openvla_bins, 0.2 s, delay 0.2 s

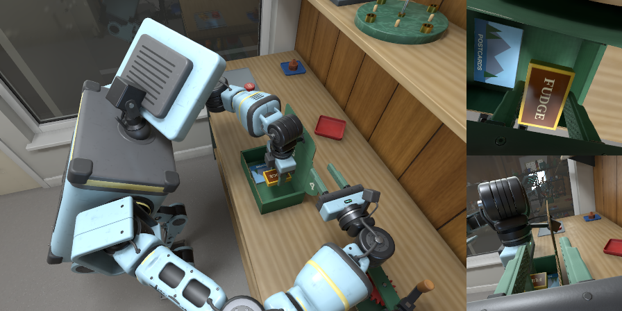R 233 42 678, -29 -73 61, 96 -25 15, 40. L 145 65 850, 4 64 77, 28 73 -62, 49. Base. Camera 816, -4 -64 -77

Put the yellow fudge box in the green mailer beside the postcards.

128 128 128 128 128 128 93 129 136 137 128 128 128 108 128 128 128
